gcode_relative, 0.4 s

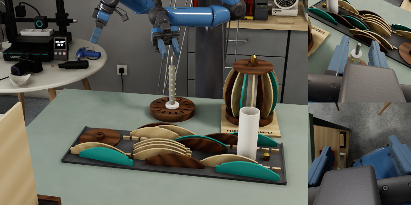R 407 -39 1029, 40 -13 -91, -32 -95 0, 94. L 237 422 1081, 13 93 -34, 99 -14 0, 36. Base. Camera 755 1780 1593, -28 -85 -43, -94 33 -2

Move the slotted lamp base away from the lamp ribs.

T2 G91 G1 X1.3 Y7.7 Z-11.6 A-0.4 B-0.1 C-0.4 S35.7
